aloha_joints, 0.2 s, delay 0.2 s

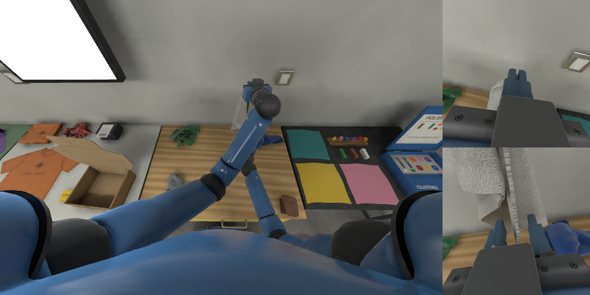R joints -14 -2 93 -71 -15 72, 633 -133 998, 100 0 -7, 0 -100 0, 37. L joints -44 41 95 -46 -77 32, 663 -124 1294, 95 7 -31, 7 -100 0, 4. Torso joints 748. Base. Head 0 56. Camera 102 0 1661, 56 0 -83, 0 -100 0
[-0.762, 0.713, 1.656, -0.809, -1.344, 0.559, 0.04, -0.248, -0.040, 1.623, -1.246, -0.266, 1.249, 0.39, 0.748, 0.000, 0.000, 0.000, 0.001, 0.977]

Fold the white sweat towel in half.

[-0.763, 0.713, 1.656, -0.811, -1.345, 0.561, 0.00, -0.248, -0.039, 1.621, -1.249, -0.265, 1.252, 0.20, 0.748, 0.000, 0.000, 0.000, 0.001, 0.977]
